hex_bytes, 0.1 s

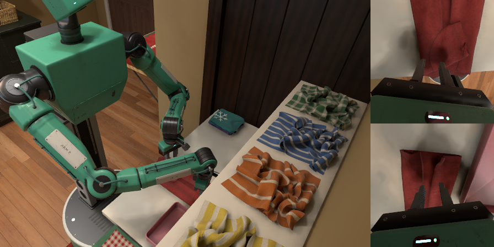R 103 971 681, 4 100 2, -37 4 -93, 32. L -40 969 864, 0 100 1, -80 0 -59, 32. Base. Camera 1812, 2 66 75, 100 -3 0

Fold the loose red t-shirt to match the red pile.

7FA82D7F9821814736B5B83076F7EF8018018AEB55800800800
